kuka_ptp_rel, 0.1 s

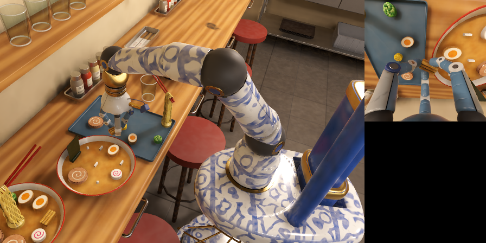R joints -40 35 -64 104 34 63 -82, 500 -58 996, 1 -1 -100, 69 72 0, 20, tips 0 -18 146, 17 9 146, -15 8 146. Torso joints 534. Base. Camera 324 642 1721, -3 -72 -69, -99 -7 11

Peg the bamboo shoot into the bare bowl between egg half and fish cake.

PTP_REL {A1 -4.22, A2 -2.26, A3 0.47, A4 2.02, A5 -1.94, A6 -1.31, A7 -2.26}
GRIP(4.8)
